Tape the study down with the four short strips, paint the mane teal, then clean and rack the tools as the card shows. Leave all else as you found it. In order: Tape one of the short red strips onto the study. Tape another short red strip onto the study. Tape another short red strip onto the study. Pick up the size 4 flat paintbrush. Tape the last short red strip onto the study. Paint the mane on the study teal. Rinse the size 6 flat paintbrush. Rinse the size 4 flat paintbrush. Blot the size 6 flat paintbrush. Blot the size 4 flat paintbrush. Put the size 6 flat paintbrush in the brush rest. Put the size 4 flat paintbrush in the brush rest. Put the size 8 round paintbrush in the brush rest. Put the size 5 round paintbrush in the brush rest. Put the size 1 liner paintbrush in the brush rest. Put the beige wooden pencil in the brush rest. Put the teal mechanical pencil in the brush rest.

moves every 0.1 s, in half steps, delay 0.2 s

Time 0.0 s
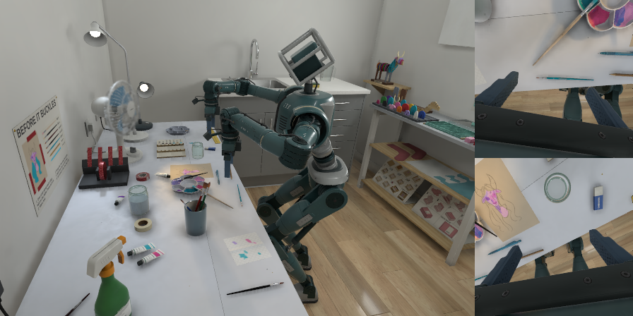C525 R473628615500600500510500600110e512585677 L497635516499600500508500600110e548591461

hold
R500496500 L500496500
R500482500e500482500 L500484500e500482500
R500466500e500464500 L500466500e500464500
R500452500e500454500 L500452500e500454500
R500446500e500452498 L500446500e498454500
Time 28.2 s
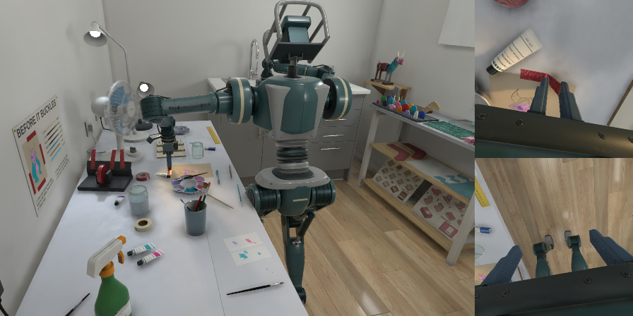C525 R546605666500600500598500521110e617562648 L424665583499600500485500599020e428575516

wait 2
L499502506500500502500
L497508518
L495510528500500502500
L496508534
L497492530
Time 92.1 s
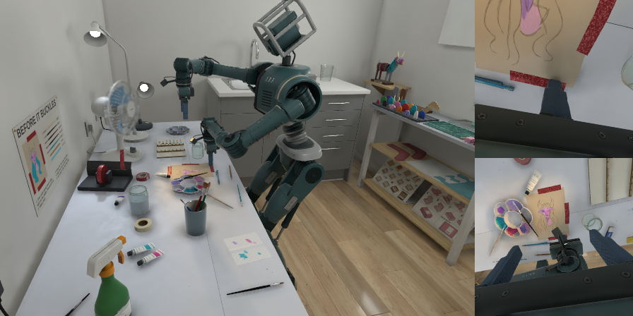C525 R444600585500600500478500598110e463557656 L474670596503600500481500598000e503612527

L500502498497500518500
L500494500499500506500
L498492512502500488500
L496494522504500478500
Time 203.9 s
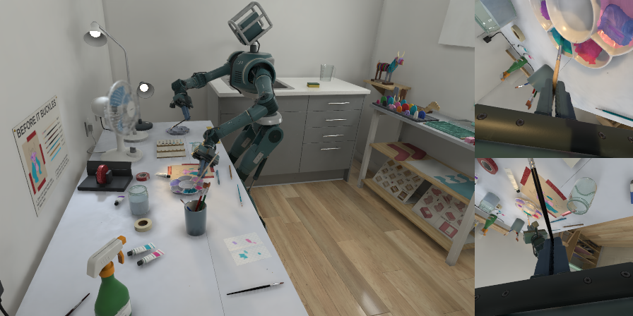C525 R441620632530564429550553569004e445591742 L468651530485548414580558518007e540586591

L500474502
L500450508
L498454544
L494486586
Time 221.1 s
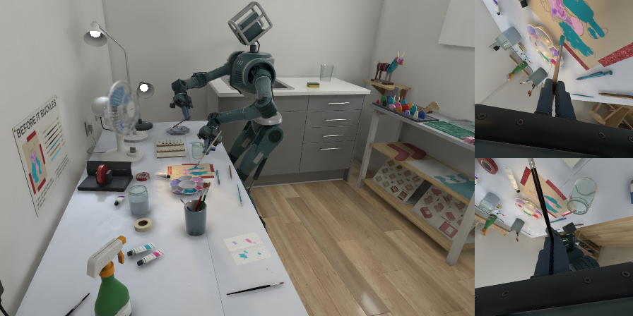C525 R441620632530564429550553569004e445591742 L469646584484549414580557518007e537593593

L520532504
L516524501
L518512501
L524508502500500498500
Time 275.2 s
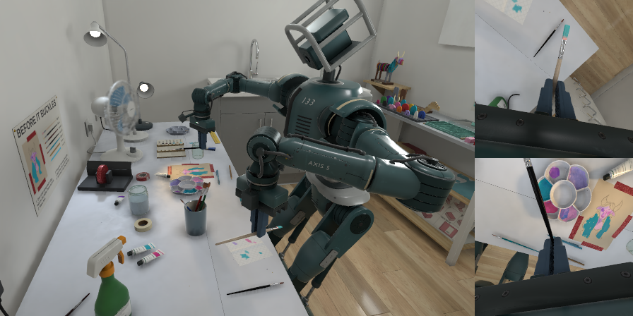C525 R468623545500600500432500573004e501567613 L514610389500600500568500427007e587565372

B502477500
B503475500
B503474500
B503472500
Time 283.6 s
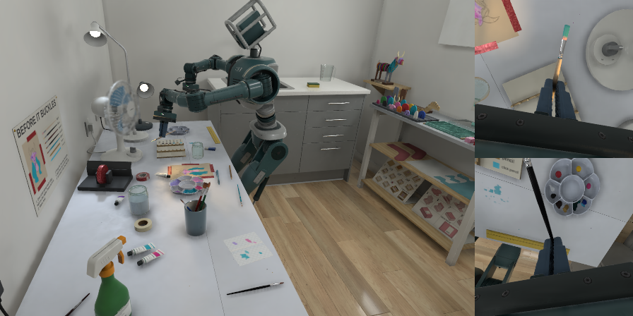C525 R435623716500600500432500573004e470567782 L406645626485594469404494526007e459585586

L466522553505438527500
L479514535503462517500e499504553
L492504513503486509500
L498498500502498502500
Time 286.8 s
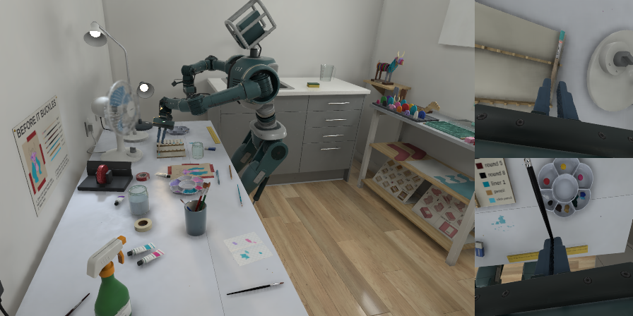C525 R432626710499600502481498598004e461569776 L403654636482593466406475479012e459590594

R483514470503574505500 L556458417514500492500e529484383
R483514470501576504500 L556460415514500490500e541486388
R483514470501576504500 L558460417514502490500e550488395
R483514470501576504500 L558460417514502490500e554482402
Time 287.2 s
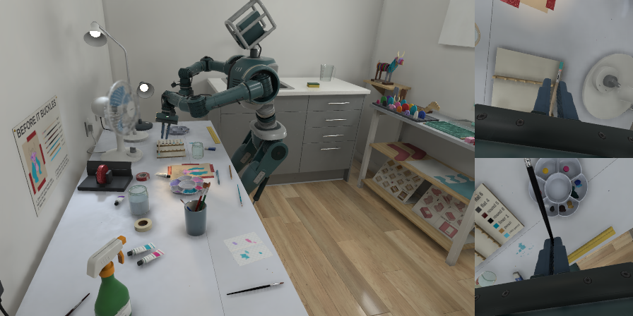C525 R428629704499600504535496594004e454569770 L414645620487596475404481478012e465587569

R483514470503576505500 L558460417512502492500
R483514470503576505500 L556458417514500492500
R483514470501574506500 L558460417514502490500
R483516470501574506500 L558460417514502490500
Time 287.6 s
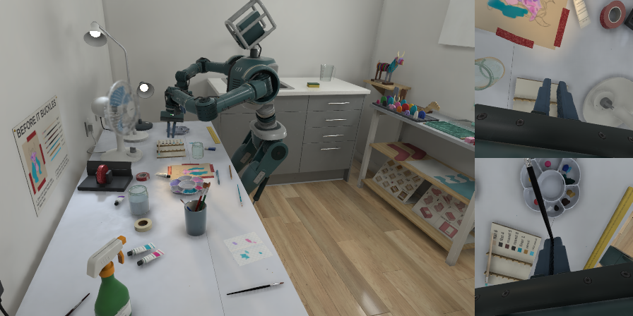C525 R424632697499600507579497561004e447571763 L426636603491598485403488478012e478584550

R483514470501576506500 L558460417514502490500
R483514470503576507500 L556458417514502492500
R483514470502574509500 L552462424514502492500
R483514470503574509500e480508466 L533476453
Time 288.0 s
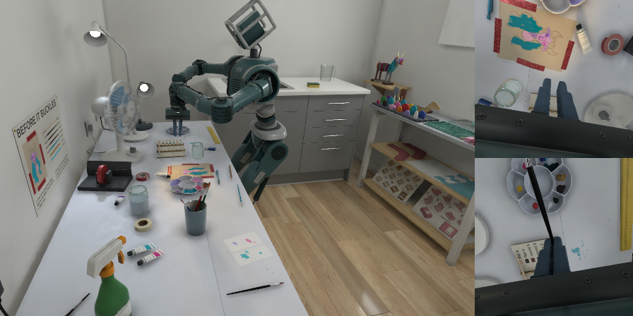C525 R421635691499600508599501510004e443574757 L438627586497600495402496479012e496580535

R485516471501574508500e482508466 L513492482503500496500
R483516470501574508500e483508469
R483516470500576510500e484508467
R483514469500576510500e484514463
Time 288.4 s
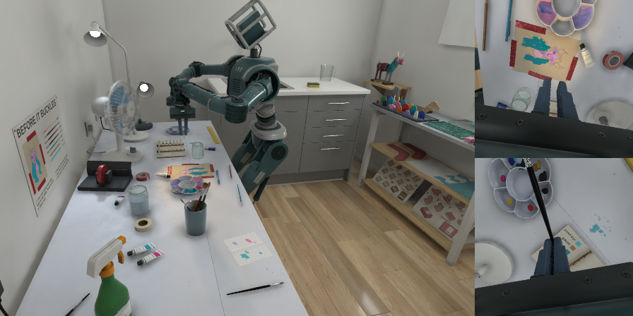C525 R417638685498599510590506457004e439576749 L444623577500600500402500479012e503578532

R483514470500574510500e486512465
R483514470501574508500e488516465
R483514470500574510500e488516463
R483514470500574510500
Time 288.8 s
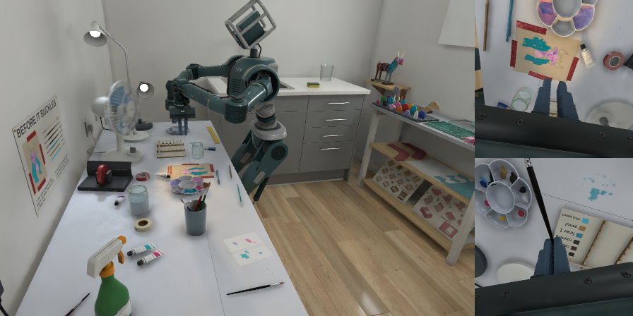C525 R413642678497599512554512417004e436579742 L444623577500600500402500479012e503578532

R483514470500574510500
R483514470500574512500
R483514470502574513500
R483514470502576513500
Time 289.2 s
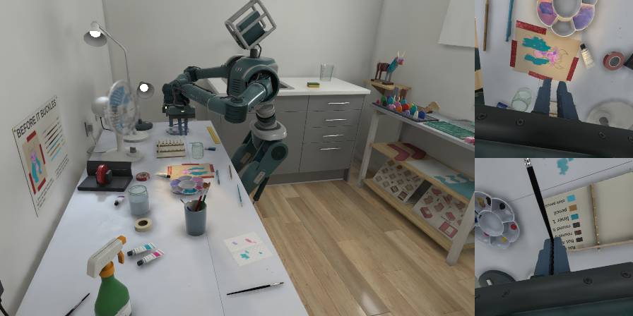C525 R410645672497599514502514401004e434582734 L444623577500600500402500479012e503578532

R483516470500576512500
R483514470499574514500
R483514469499574514500
R483514469499574514500
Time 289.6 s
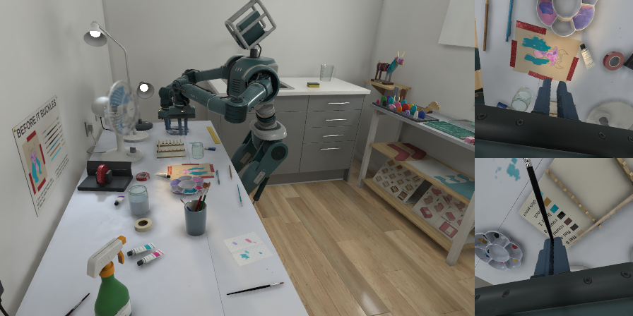C525 R406648666496599516449512415004e433585726 L444623577500600500402500479012e503578532

R483514470499572514500
R483514470499572514500
R485514473500568512500
R491508482501544508500
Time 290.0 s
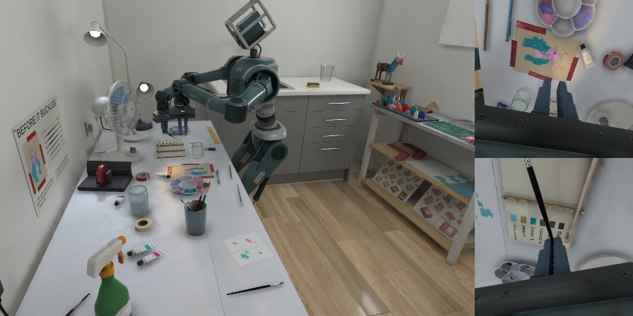C525 R403651660495598518412505454004e433589717 L444623577500600500402500479012e503578532

R495502493499518504500
hold
R500500502
R500504502
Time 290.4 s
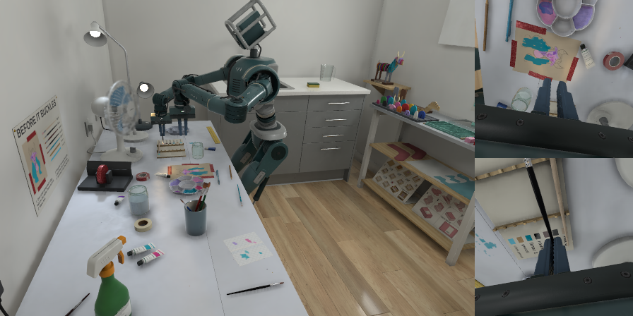C525 R401652656496598519402500479004e433590714 L444623577500600500402500479012e503578532

R499528504
R501552506
R501558506
R499548504
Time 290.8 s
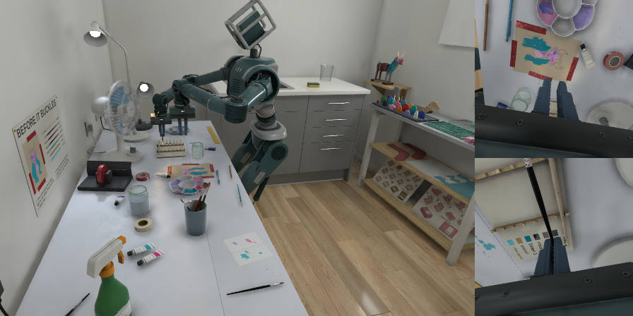C525 R401656657496598519402500479004e434592714 L444623577500600500402500479012e503578532

R500536502
R500526500
R500514500
hold
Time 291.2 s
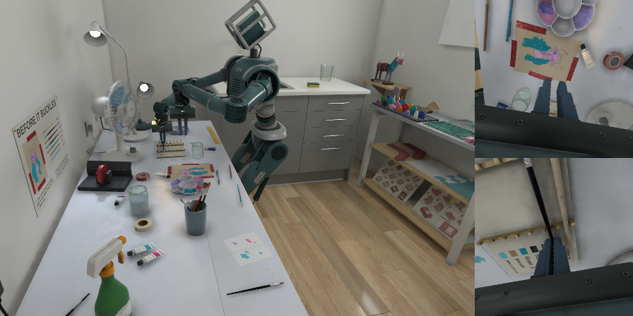C525 R401665658496598519402500479004e435596713 L444623577500600500402500479012e503578532

hold
hold
R500504500502500500510
R500502500502500500509
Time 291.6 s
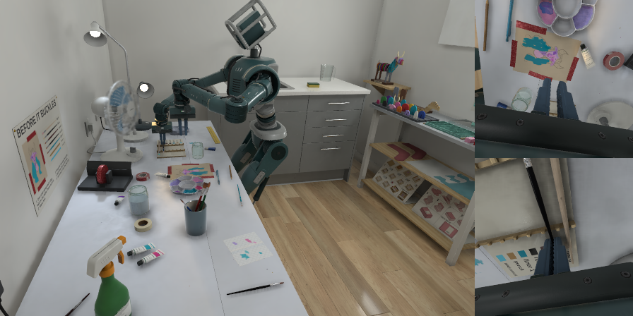C525 R401666658496598519402500479004e435596713 L444623577500600500402500479012e503578532

hold
hold
hold
R500498500
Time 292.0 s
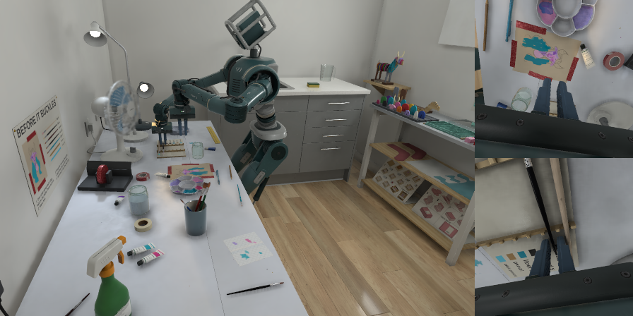C525 R401666658496598520402500479013e435596713 L444623577500600500402500479012e503578532

hold
hold
R500484498 L500476500e498486500
R501468496 L500452500e494474499
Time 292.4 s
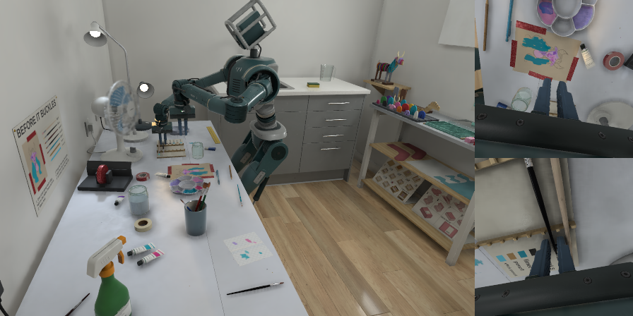C525 R401666658496598520402500479013e435596713 L444623577500600500402500479012e503578532

R503448496 L500440500e492474501
R506440503 L500446500
R518438526496500499500 L500464500
R533450555494500497500
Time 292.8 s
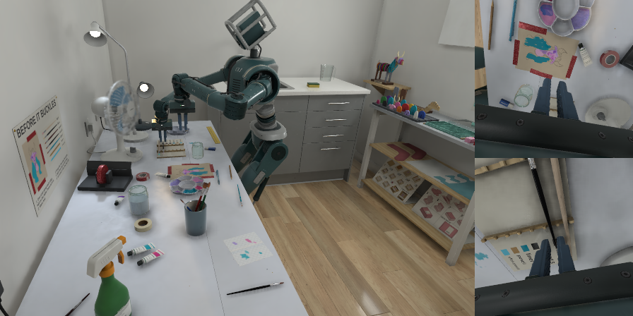C525 R401658657495598519402500479013e434591714 L443613577500600500402500479012e501573532

R541456575492500497500
R544458581492500497500
R548460584494500497500e524478604
R548460584492500497500e530474601
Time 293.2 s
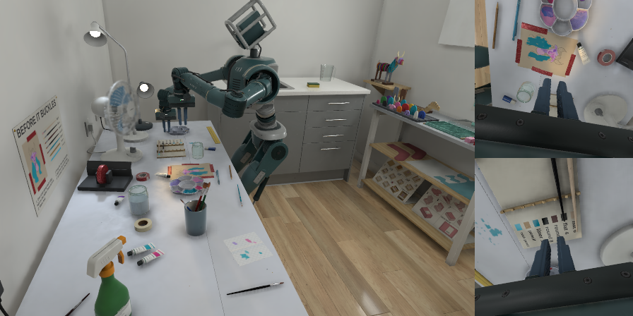C525 R408647669496599515402499479013e435588734 L443610577500600500402500479012e501573532

R548460582492500497500
R548460584492500497500
R548460584492500497500
R548460584492500497500
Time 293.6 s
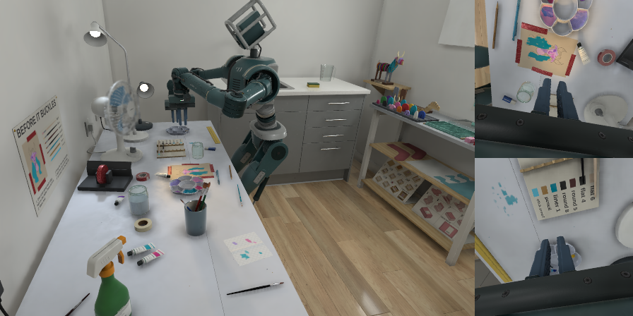C525 R418638686497600510402499478013e443583755 L443610577500600500402500479012e501573532

R546458582492500497500
R546458582492500497500
R546458584492500497500
R543462577494500497500
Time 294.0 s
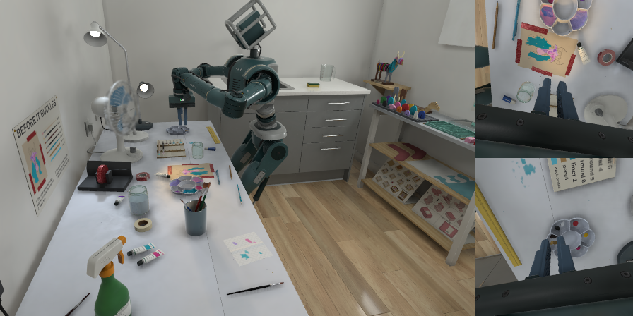C525 R427630702498600504402499478013e453579769 L443610577500600500402500479012e501573532

R528476548496500497500
R511492518
hold
hold
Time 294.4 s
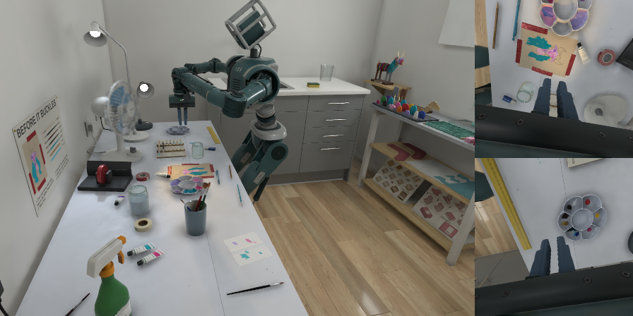C525 R435623717500600500402500478013e470572782 L444610577500600500402500479012e501573532

hold
B500501500
B500502500
L500500500 B500504500
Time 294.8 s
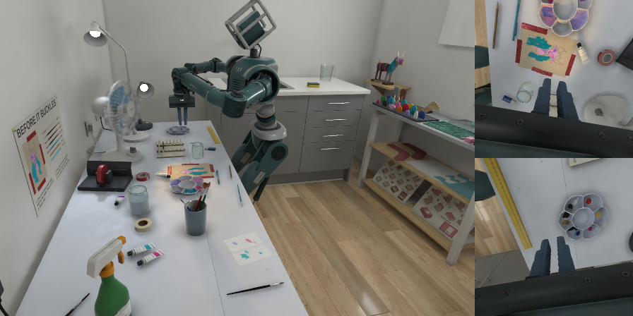C525 R435623717500600500402500478013e470572782 L444610577500600500402500479012e501573532

B499506500
B499508500
B499509500
B499511500
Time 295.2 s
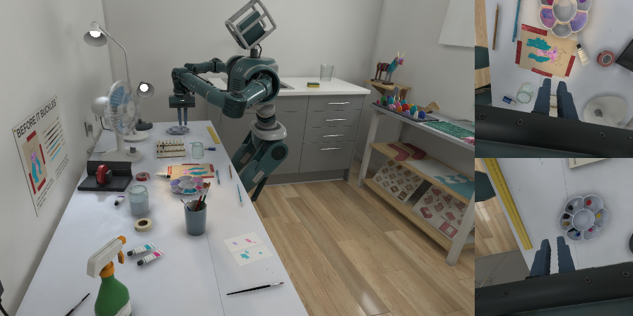C525 R436623715500600500402500478013e471572780 L444610575500600500402500479012e502573530

B499513500
B499515500
B499516500
B499517500
